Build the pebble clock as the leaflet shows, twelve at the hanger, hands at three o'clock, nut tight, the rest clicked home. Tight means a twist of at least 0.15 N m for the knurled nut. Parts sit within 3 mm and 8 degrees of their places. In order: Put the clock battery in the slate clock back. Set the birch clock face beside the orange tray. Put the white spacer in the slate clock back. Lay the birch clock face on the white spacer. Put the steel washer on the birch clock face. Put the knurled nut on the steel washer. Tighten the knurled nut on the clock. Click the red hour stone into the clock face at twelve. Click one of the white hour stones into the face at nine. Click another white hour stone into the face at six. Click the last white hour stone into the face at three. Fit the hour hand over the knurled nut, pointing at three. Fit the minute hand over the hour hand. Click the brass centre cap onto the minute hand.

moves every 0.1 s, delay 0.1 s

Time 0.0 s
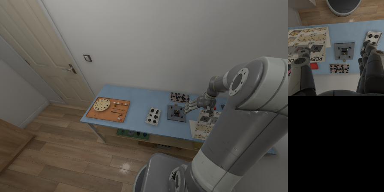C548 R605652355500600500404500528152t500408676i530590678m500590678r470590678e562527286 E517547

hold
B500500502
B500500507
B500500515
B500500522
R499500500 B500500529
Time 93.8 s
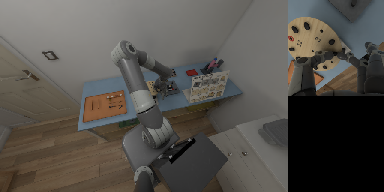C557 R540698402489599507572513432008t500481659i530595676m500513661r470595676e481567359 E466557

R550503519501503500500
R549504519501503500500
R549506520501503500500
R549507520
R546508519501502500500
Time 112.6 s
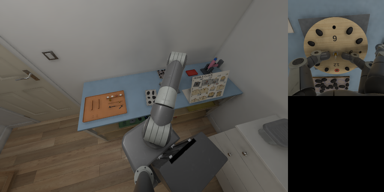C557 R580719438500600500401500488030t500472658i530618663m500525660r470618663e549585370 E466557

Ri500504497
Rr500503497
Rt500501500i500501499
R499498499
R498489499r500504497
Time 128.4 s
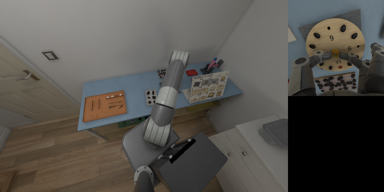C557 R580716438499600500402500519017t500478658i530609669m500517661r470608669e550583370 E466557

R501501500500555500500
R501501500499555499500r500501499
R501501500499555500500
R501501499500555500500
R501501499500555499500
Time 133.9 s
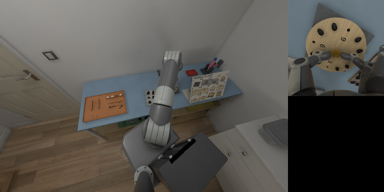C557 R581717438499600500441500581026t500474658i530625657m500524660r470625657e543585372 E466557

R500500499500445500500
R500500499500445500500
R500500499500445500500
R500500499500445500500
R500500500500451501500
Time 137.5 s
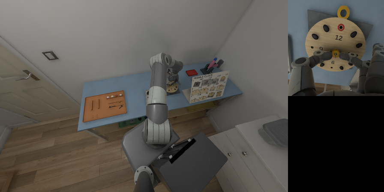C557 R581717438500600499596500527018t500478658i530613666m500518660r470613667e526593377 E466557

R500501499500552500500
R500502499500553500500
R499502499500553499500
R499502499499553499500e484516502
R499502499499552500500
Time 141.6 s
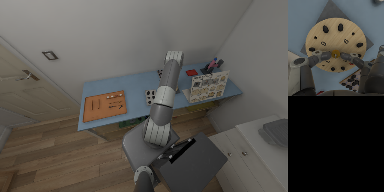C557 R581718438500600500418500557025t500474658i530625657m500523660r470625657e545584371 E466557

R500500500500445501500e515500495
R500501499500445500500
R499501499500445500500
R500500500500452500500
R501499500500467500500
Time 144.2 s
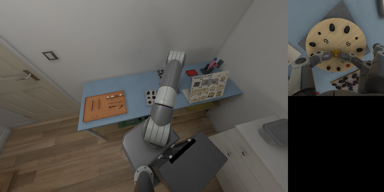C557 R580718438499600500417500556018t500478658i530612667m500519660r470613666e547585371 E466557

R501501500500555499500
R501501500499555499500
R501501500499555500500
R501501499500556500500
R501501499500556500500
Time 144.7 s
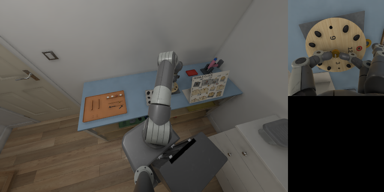C557 R581717438500600499500501600018t500478658i530611667m500519660r470611667e536588375 E466557

R501501499500555500500
R501501499500555499500
R500501499499555499500e480513505
R500501499499554500500
R500502499500553500500
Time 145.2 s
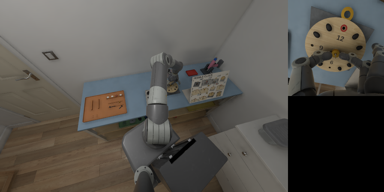C557 R581717438500600499593500536018t500477658i530611667m500518660r470611667e526593378 E466557

R500502499500552500500
R500502499500552500500
R499502499500553499500e483515503
R499502499499553499500
R499502499499552500500
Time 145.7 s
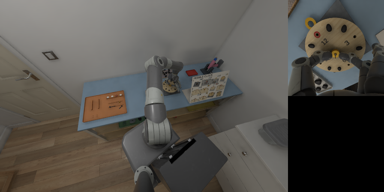C557 R581717438500600500579500438018t500477658i530611667m500518659r470611667e518600379 E466557

R499502500500551500500
R499502500500550500500
R499502500500550500500e490517501
R499502500500545500500
R499502500500532500500
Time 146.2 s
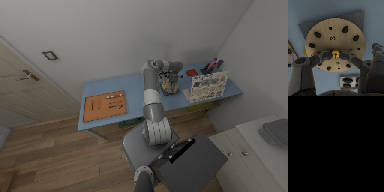C557 R581718438500600500490500400017t500478658i530611667m500518659r470611667e512608380 E466557

R499501500500518500500
R499501500499507500500
hold
R499502500500500500500
hold
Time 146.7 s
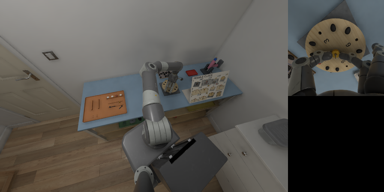C557 R581718438500600499458499409017t500478658i530611667m500518660r470611667e510611380 E466557

hold
R500500500500500500500
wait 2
Rt500502499
Rt500501499m500499500
R499501500500499500500t500501500
R499502500500498500500t500499500m500501500
R499502500500495500500t500497500m500503500
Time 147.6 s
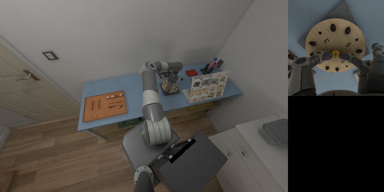C557 R581718438500600500458500409017t500478658i530611667m500518660r470611667e510611380 E466557

R500501500500489500500t500496500m500504500
R500501500500472500500
R501500500500456501500i500503498m500502500r500503498
R501499500500451501500i500508494m500502500r500508494
R500499500500450500500i500511492r500510492
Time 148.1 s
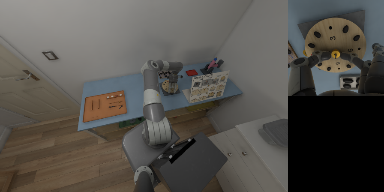C557 R581718438499600500509500400025t500474658i530612667m500522660r470612666e513608380 E466557

R500499500500449500500i500509493r500509493e510487499
R500499500500448500500i500506495r500506495
R501500500500447500500r500504497
R501500500500447501500i500502498
R500499500500448501500
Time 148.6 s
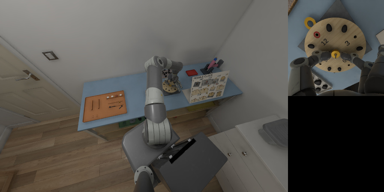C557 R581718438500600499590500456026t500474658i530623658m500523660r470624657e519600379 E466557

R500499500501448501500i500501499e512488497
R499499500501447500500
R499500500500446500500
R500500500500445500500
R501500500500445500500
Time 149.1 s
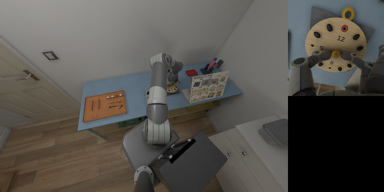C557 R581718438500600500583500556027t500474658i530624657m500524660r470624657e527593377 E466557

R500499500500445501500
R499500500500445501500
R500500500500445500500
R499500500500445500500
R499499500500445500500
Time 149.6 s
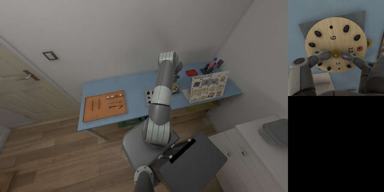C557 R581718438500600500489500599027t500474658i530624657m500524660r470624657e538587374 E466557

R500499499500445500500
R500500499500445500500e515497495
R500500500500446501500
R499500500500446501500
R500500499500445500500
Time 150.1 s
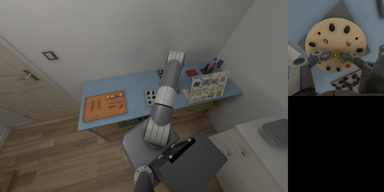C557 R581718438500600499407500537027t500474658i530624657m500524660r470624657e547585371 E466557

R500500499501445500500
R500500500501445501500
R501500500500452500500
R500500500500468500500
R499500500500483500500
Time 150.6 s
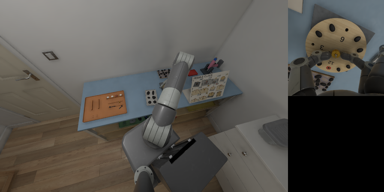C557 R580718438500600500419500442027t500474658i530624657m500524660r470624657e557584367 E466557

hold
R500500499500499500500
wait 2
Rt500505500m500496500
R500500500500501500500
Rm500496500
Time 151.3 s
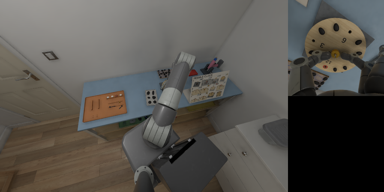C557 R580718438500600500425500434025t500475658i530624657m500523660r470624657e558584366 E466557

R500500500500501500500t500499500m500496500
Rt500498500m500496501
R500500500500501500500t500500499i500498502m500498499r500498502
R500500500500504500500t500502499i500496504r500493506
R500500500500509500500t500503499i500494505m500498498r500493506
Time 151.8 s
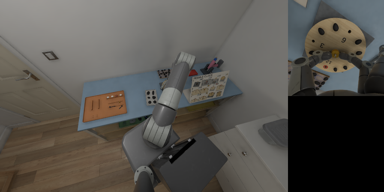C557 R580718438500600500424500435019t500476658i530624657m500518660r470624657e558584367 E466557

R500500500500527500500i500492506r500493505e489499505
R500500500500547500500i500492506r500495504
R500500501499555500500i500494505r500495504
R500501501499555500500i500495504r500495503
R500501500500555499500m500498500r500497502
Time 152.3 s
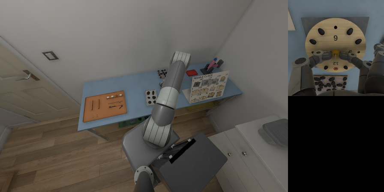C557 R581718438499600499400499494018t500477657i530614665m500518659r470615665e552584369 E466557

R500501500500556499500
R500501500500556500500r500499501
R501501500500555500500
R501501500499555500500
R501501500499555500500e479508507
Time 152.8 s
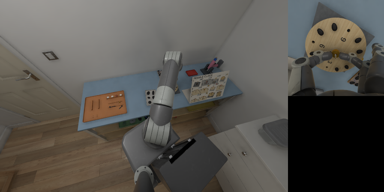C557 R580718438500600500448500586018t500478657i530611668m500518659r470611668e543585373 E466557

R501501500500555500500
R501501499500555499500
R501501499499555499500
R500501499499555500500
R500501499500555500500
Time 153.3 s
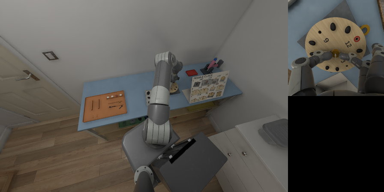C557 R581718438500600500542500591018t500478657i530611668m500518659r470610668e532590376 E466557

R500502499500555500500
R500502499500554500500
R500501499500553500500
R500501499499553500500e482515503
R500502499499553500500
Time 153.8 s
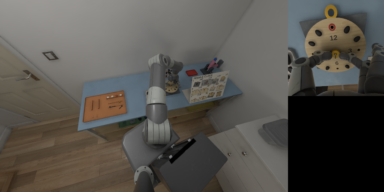C557 R581718438499600500600501496018t500477657i530611668m500518659r470610668e524595378 E466557

R499502499499553499500
R499502499500552499500
R499502499500552500500
R499501499500551500500
R499502500499550500500
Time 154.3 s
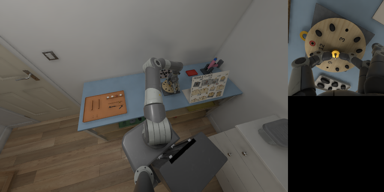C557 R581718438500600500556500417018t500477657i530611668m500518659r470610668e516604379 E466557

R499502500499550500500
R499501500500545500500e489516500
R499501500500532500500
R499502500500518500500
R499502500500507500500
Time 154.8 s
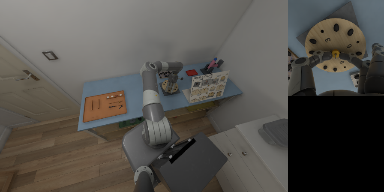C557 R581718438499600500468500405018t500478657i530611668m500519660r470610668e511611380 E466557

hold
hold
R500500500500500500500
hold
hold
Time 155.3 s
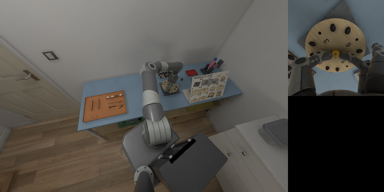C557 R581718438500600500457500410018t500478657i530611668m500519660r470610668e510612380 E466557

hold
R499501500500499500500
R499502500500498500500t500501500m500499500
R499502500499495500500t500499500m500501500
R500501500499490500500t500497500m500503500
R500501500497472501500t500496500m500504500
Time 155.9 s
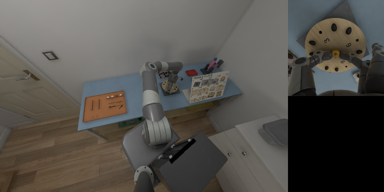C557 R581718438500600499463499407018t500477657i530611668m500519659r470610668e510611380 E466557

R500501500495453501500t500497500
R501499501494445500500t500499500i500506496m500502500r500506496
R500499501494444499500i500509493r500510493
R499499501495445497500i500510492r500510492e495494500
R499499500496445497500i500507494r500508493
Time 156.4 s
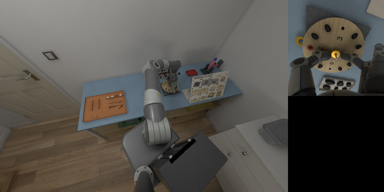C557 R581718438505599491553489416025t500474657i530617663m500523660r470617663e515608380 E466557

R499499499498446497500i500505496
R500499499499447498500i500503497
R500499499500449499500r500502498
R500500499500450500500
R500500499500451500500i500505496
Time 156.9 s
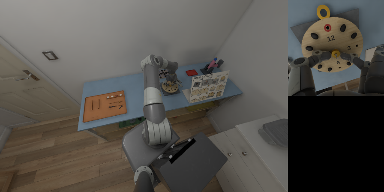C557 R581718438515599500599485503025t500474657i530621660m500523660r470624657e513597378 E466557

R500499500500451500500i500505496
R500499499500452500500
R500499499500453501500i500502498
R501499499500452501500
R501499500501451501500
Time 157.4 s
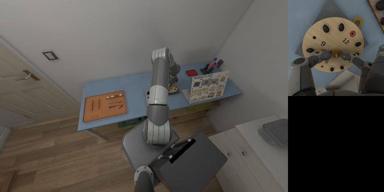C557 R581718438509599512555485582025t500474657i530624657m500523660r470625657e528582374 E466557

R501500500501450501500e540492488
R501500500500449501500
R500500500500449501500
R501499500500448501500
R502499500500448501500
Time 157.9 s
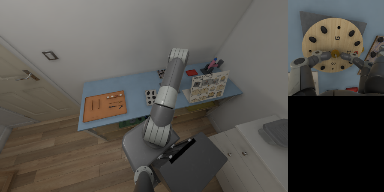C557 R580718438494599514460485590025t500474657i530625657m500523660r470625657e549579368 E466557

R501500500500448501500
R500501500500447501500
R500500500500447501500
R501500500500448500500
R501500500500448500500
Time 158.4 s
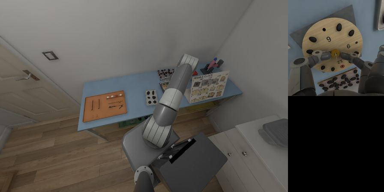C557 R581717438484599502402484511025t500474657i530625657m500523660r470625657e563586365 E466557

R499500501500448500500
R499500501500455500500
R500500500499469500500
R500501499499483500500
R500500500500493500500
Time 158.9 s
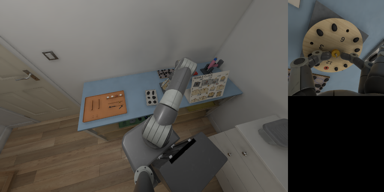C557 R581717438488599489424484437025t500474657i530625657m500523660r470625657e564594366 E466557

R499500500
hold
hold
Rt500505500m500496500
R500500500500501500500
Rm500496500
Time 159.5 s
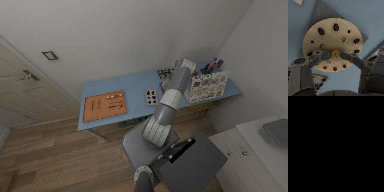C557 R581718438488599489426484435021t500476657i530625657m500521660r470625657e564595367 E466557

R500500500500501500500t500503500m500496500
Rt500498500m500500501
R500500499500501500500t500504498i500497503m500491496r500497503
R500500499500503500500t500510494i500493506m500483490r500494505
R500500500500507500500t500516492i500493506m500475485r500493506
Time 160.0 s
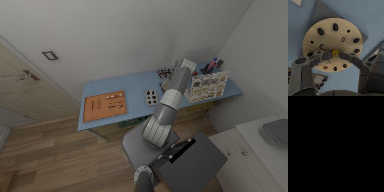C557 R581717438488599489424484437017t500478658i530624658m500519660r470623658e564595367 E466557

R500500500500524500500i500492506r500492506
R500500499500543500500i500492506r500492506
R500500499500551500500t500516491i500492506m500474484r500492506e498484497
R500500499500551500500i500492505r500492505
R499501499499551500500i500492505r500492505
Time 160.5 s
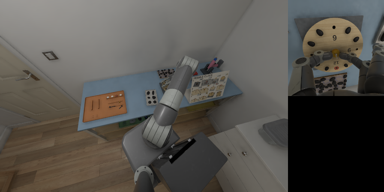C557 R581717438484599500401484498017t500479658i530611668m500519661r470611667e564590365 E466557

R499501499499551500500i500492505r500492505
R499501499500551500500i500492504r500492505
R499501499500551500500r500492504
R499501500499551500500e472489508
R499501500499551500500i500495502r500496502
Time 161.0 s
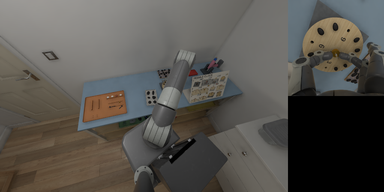C557 R581718438491599513446484582017t500479658i530599674m500519661r470599674e557580366 E466557

R499501500499550500500r500497501
R499501500500550500500
R499501500500551500500
R499501500499550500500
R499501500499541499500
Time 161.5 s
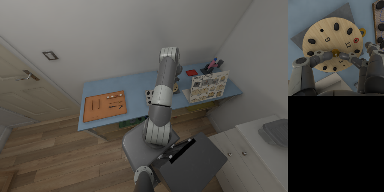C557 R581718438505599514540485590017t500479658i530595676m500519661r470595676e538579371 E466557

R500501500500532499500
R500501500500529500500
R500501500500529500500
R500501500499528499500
R500501500499528500500e479519505
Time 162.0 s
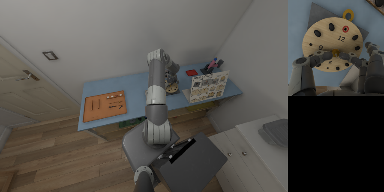C557 R581718438513599508586485549017t500479658i530595676m500519661r470595676e522585376 E466557

R500501500500529500500
R500501500500529499500
R500501500500529499500
R500501500500529500500
R500501500500529500500
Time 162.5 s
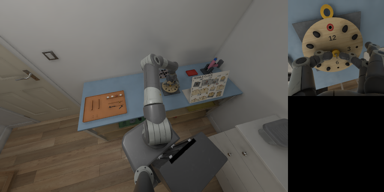C557 R581717438515599499599485495017t500479658i530595676m500519661r470595676e513595378 E466557

R500501500500529500500
R500501500500529500500
R500501500500529499500
R500501500500529499500
R501501500500529500500
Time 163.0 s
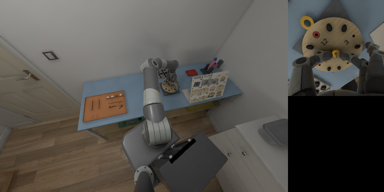C557 R581717438513599491584485448017t500479658i530595676m500519661r470595676e512604379 E466557

R501501500500530500500
R501500500500530500500
R501500500500529500500
R501501500500528500500
R501501499500522500500
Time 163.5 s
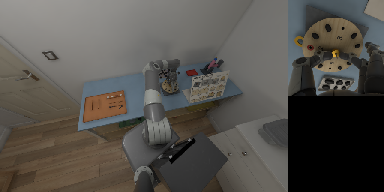C557 R581717438505599486539485409017t500479658i530595676m500519661r470595676e516611380 E466557

R501501499500514500500
R501501499499511499500
R501501499499510499500
R501500500500510500500
R501500499500511500500
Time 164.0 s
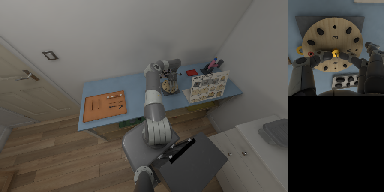C557 R581718438502599484514484402016t500479658i530595676m500518661r470595676e518613380 E466557

R501500499500518500500
R500500500500498500500
hold
hold
hold
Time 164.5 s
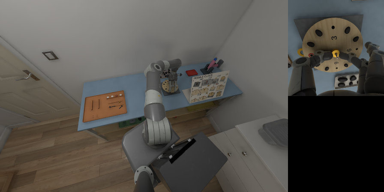C557 R581718438501599484510484402016t500479658i530595676m500519661r470595676e519613380 E466557

hold
R500500500500504500500
R500500500500507500500
R500500500500508500500t500515492m500474482
R500500500500509500500
hold
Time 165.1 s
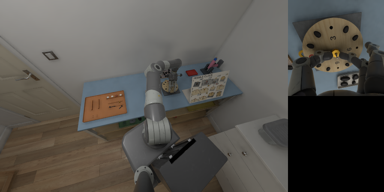C557 R581718438500599484502484401017t500479658i530595676m500519661r470595676e519614380 E466557

hold
R500500500500505500500
R500500500500509500500
R500500500499511500500
R500500500499510500500
